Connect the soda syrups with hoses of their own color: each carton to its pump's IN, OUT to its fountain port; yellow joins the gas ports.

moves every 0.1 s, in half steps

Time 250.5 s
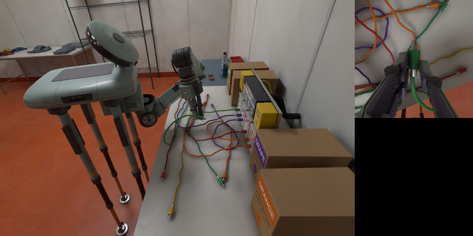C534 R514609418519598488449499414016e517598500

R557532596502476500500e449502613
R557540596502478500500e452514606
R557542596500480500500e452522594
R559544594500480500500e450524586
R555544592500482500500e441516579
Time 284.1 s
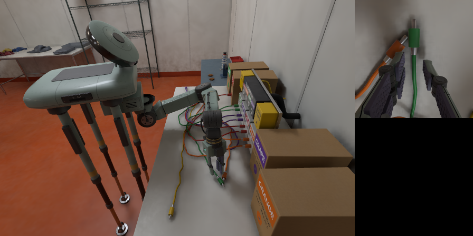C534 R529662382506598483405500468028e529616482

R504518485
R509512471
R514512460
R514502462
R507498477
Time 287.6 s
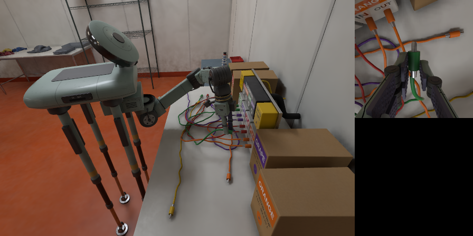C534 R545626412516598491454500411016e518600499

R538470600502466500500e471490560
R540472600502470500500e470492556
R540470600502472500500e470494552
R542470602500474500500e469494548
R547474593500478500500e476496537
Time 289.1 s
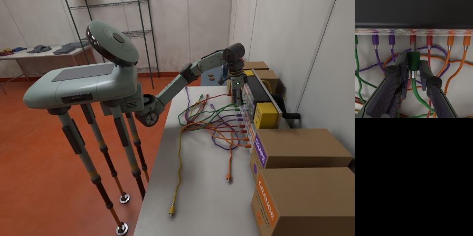C534 R567616450518598498489500401016e510599516

R516500498
R524502497
R528502499500500498500
R526500497500500496500
R526500497499500494500
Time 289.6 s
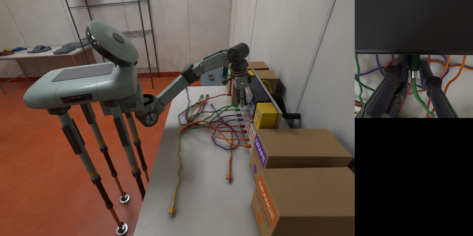C534 R572616450518598498489500401016e512600513

R530500497499500492500
R536500496499500488500
R536502496
hold
R532502496
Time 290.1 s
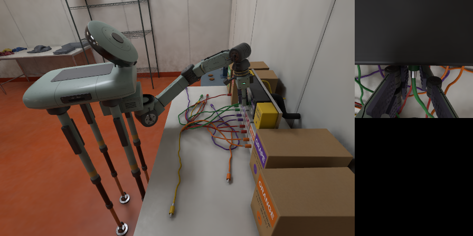C534 R574616450518598499488501401016e513600512

R530502497
R520500498497500492500
R510500499498500496500
R504500500498500498500e495494507
R500500500
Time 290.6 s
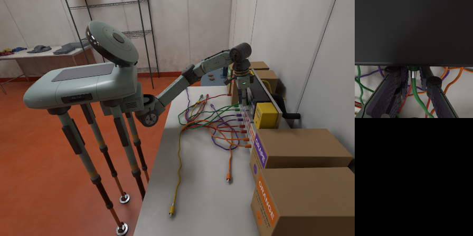C534 R574616450518598498489500401016e513599512

R500500500500500500500
R500500500
hold
hold
hold
R500500500500500500512
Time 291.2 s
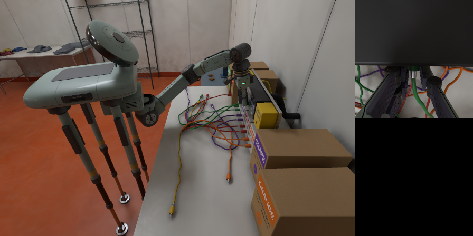C534 R574616450518598498489500401016e512599512

hold
hold
R498498500
R487484506500494500500
R472472515500486500500
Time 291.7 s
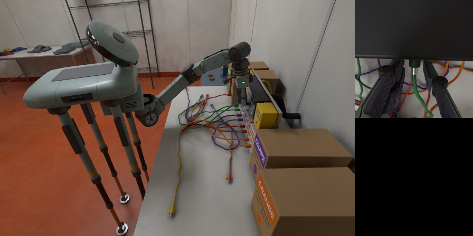C534 R572614450518598499492500400028e512598512

R465478532500476500500
R467496546500468500500
R474512557500462502500e465496544
R481522559500460502500
R483528558500460500500
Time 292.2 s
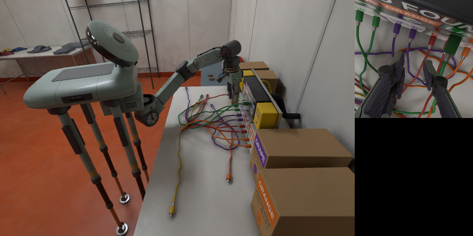C534 R565616463517598504522500402028e504596522

R485530558500462500500
R487530560500460500500
R487530560500460502500e468504536
R487530558500460502500
R487530560500460500500
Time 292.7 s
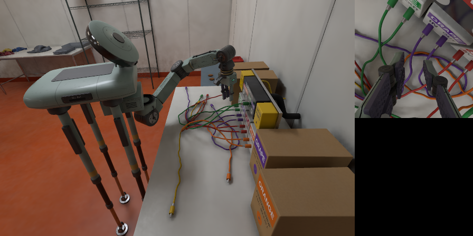C534 R561623478515598510555500416028e496598532

R487532560500460500500
R487532560500460500500
R486530556500460500500e467504528
R487530560500460500500e465502526
R487528558500462502500e467504524
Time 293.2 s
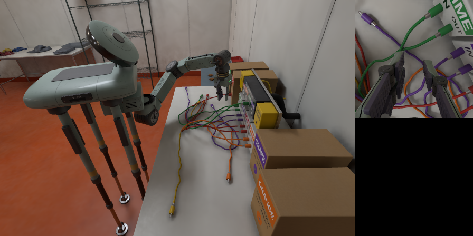C534 R558631493511598514580500441028e487601540

R487530558500462502500
R487532560500460500500
R487530558500460500500
R487530560500460500500
R487530560502460500500e468502518
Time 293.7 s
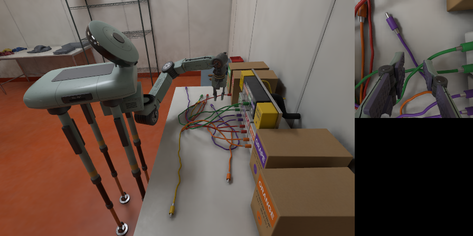C534 R554639509505598517596500473028e480603546

R487530560502460500500
R487530558500462500500
R486532556500462500500
R488532554500464500500
R489530546500472500500
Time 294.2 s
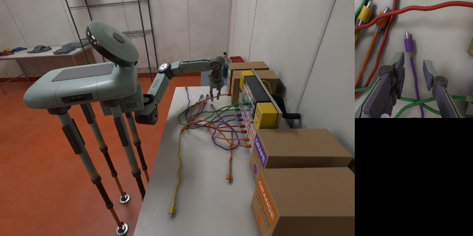C534 R551647523499598518600500506028e472606551

R492528535500482500500
R494518521500490500500
hold
hold
hold
R500500500
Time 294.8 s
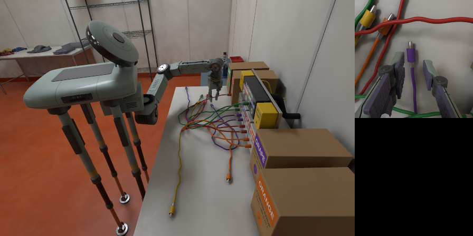C534 R550650527498598517599500512028e470608552

R500502500e498492498
R498518500500496500500
R496536498500490500500
R496554498500488500500
R498556496500490500500
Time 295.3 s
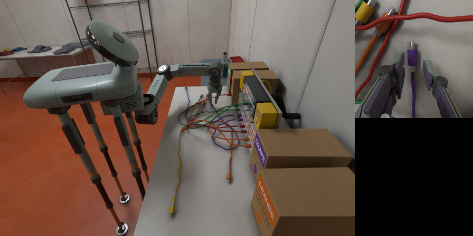C534 R549658526497598517598500518028e470610553

R498546498
R498532498
R500518500
hold
hold
R500502500500500500471
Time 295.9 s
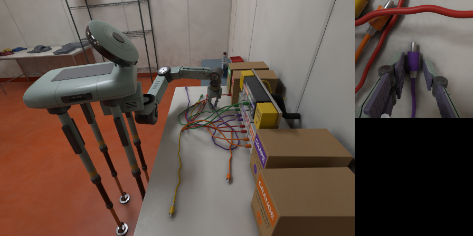C534 R549664526496598517598500519028e470613555

hold
hold
hold
hold
hold
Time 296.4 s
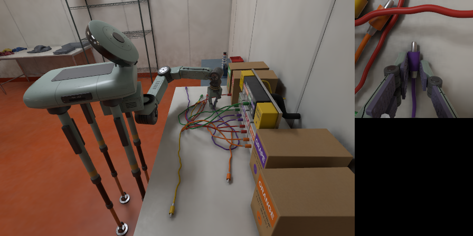C534 R549664526496598517598500519017e470613555

hold
hold
hold
hold
R502496500
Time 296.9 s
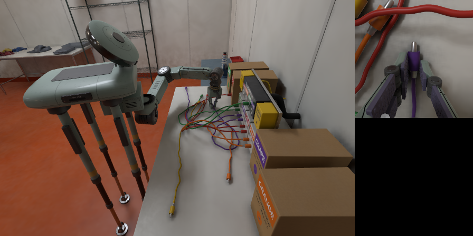C534 R549664526496598517598500519016e470613555

R502478500500506500500e497484494
R500456496500514500500
R499444490502524500500
R500440484500532500500
R503442475500538500500
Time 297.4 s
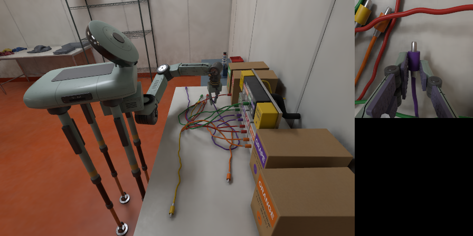C534 R549654524499598518600500504016e470609553

R503444470500540500500
R502446464500542502500e511480487
R503450459500540502500e513480486
R505450453500540500500e517482486
R504452449500540500500e518486486
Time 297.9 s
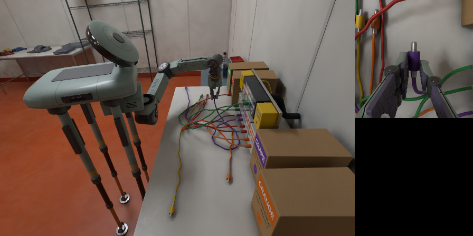C534 R550640515506598518595500469016e473604550

R506454445498540500500e522488483
R506456445498540500500e526488483
R505460441498540500500e528488481
R505462437500542500500
R506464433500540500500
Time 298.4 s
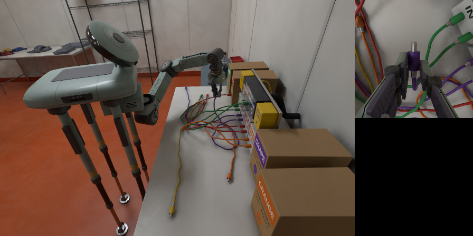C534 R551629500512598514577500437016e479601545

R508466431498540500500
R508468429498540502500
R508468429500540502500e537486470
R507466425500540500500e536484466
R507464423498540500500e538486461
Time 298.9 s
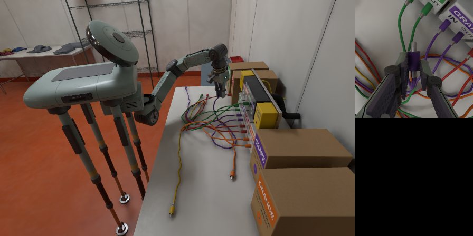C534 R553621482515598510550501414016e489598537

R507464419498540500500e541488457
R509464416498540500500e543484451
R510466410500538500500e544484445
R511470404500540500500e545484438
R510482394500538500500e547490434
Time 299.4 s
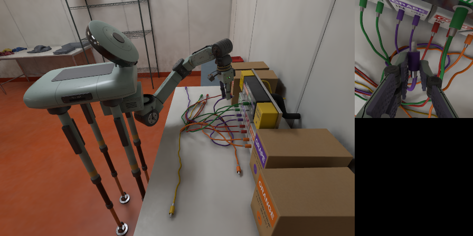C534 R556612459517598504516501401016e500594523

R512496392498536500500e547496434
R520514391498532500500e549504432
R527524404498526500500e543510439
R536526431498518500500
R542520463
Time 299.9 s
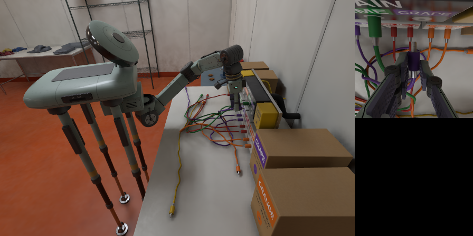C534 R561615435517599499490501401016e512594507

R531510488498502498500
hold
hold
hold
hold
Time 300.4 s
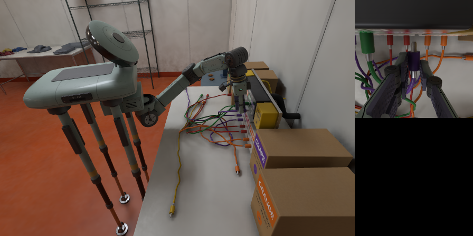C534 R565616434518598498489500401016e513596505

hold
R506500497
R516500496
R524502495500500500500
R526500497
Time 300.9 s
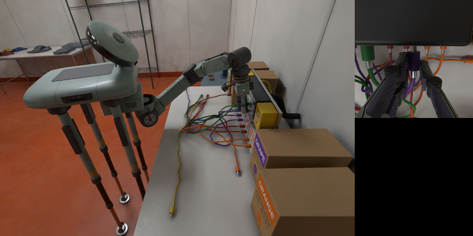C534 R569617433518598498488500401016e514596503

R518500498500500498500
hold
hold
R516500498
R524500497499498494500
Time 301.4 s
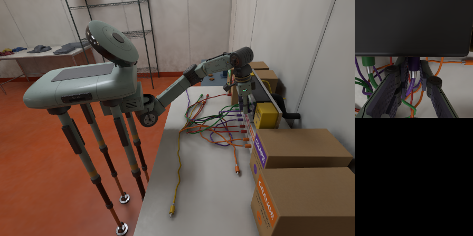C534 R570617433517598498488501401016e515596502

R530500499499498490500
R536500498497498488500
R538500498497498488500
R532500498
hold
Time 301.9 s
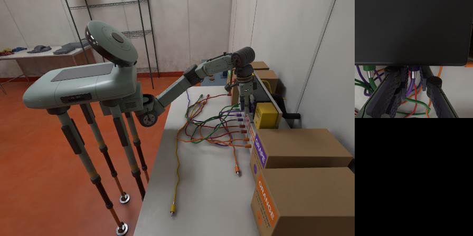C534 R572617433518598499488501401016e516597501

R530500499
R520500500497498492500
R510500499498498496500e494494505
R502500500498500498500e494494505
R500500500498500500500e496496504
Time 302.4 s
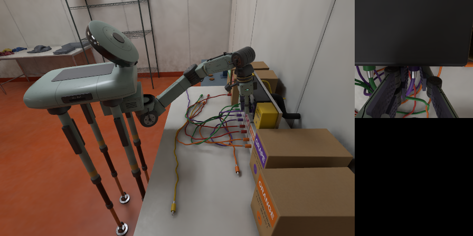C534 R572616433518598498488500401016e516596501

R498500500
hold
hold
R500500500500498500511
hold
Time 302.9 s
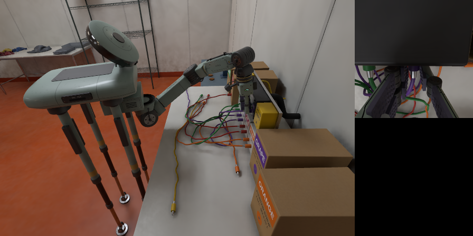C534 R571616433518598498489500401018e515596502

R500500500
R498498502
R485482508500498500500
R470464520500492500500
R464462551500484500500
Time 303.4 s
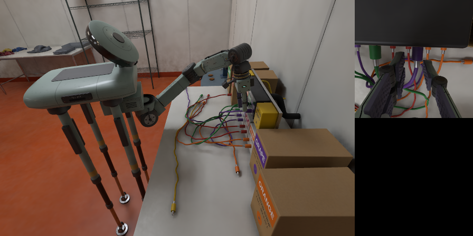C534 R568612435518598498493500400028e514594503

R465472585500474500500e459484561
R472494608500468502500e453494578
R479508617500466502500e451504582
R483522615500468502500e453516580
R485532614500468502500e451520578
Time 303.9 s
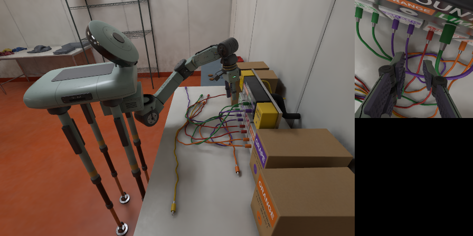C534 R561613463518598503520499402028e502594522

R483536613500466502500
R485538610502466500500
R484540609502468500500
R485540612500468502500e443526561
R484538609500468502500e442522553
